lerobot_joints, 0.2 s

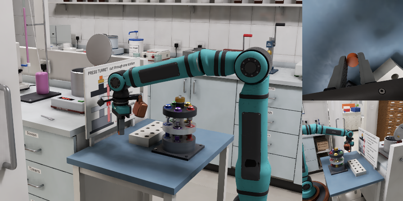R joints -20 -2 108 0 74 134, 592 189 902, 0 0 -100, 91 -41 0, 21. Camera -548 1196 1442, 67 -70 -26, -72 -69 1
{"j1.pos": -19.5, "j2.pos": -2.3, "j3.pos": 108.3, "j4.pos": 0.1, "j5.pos": 73.7, "j6.pos": 133.6, "grip.pos": 19}

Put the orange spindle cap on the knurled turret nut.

{"j1.pos": -16.7, "j2.pos": -7.0, "j3.pos": 107.0, "j4.pos": 0.1, "j5.pos": 79.9, "j6.pos": 130.7, "grip.pos": 0}
